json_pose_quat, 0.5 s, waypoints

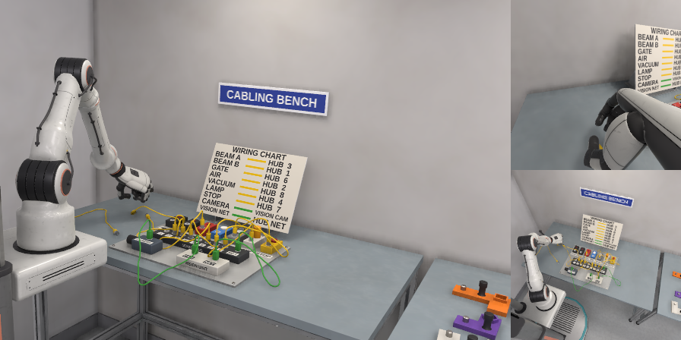R 696 275 62, 30 39 -87, 79 -61 0, 12, tips 24 43 155, 25 91 157, 9 61 105, -14 57 94, -30 56 85. Base. Camera -796 -1127 671, 85 48 -22, 50 -87 6
{"arm": {"position": [0.696, 0.275, 0.062], "rotation": [0.112, -0.868, -0.428, -0.226], "gripper": 0.012, "thumb": [0.024, 0.043, 0.155], "index": [0.025, 0.091, 0.157], "middle": [0.009, 0.061, 0.105], "ring": [-0.014, 0.057, 0.094], "little": [-0.030, 0.056, 0.085]}, "base": [0.000, 0.000, 0.000]}

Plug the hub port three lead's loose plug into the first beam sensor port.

{"arm": {"position": [0.686, 0.270, 0.064], "rotation": [0.101, -0.886, -0.392, -0.226], "index": [0.024, 0.090, 0.157], "middle": [0.009, 0.062, 0.106]}}
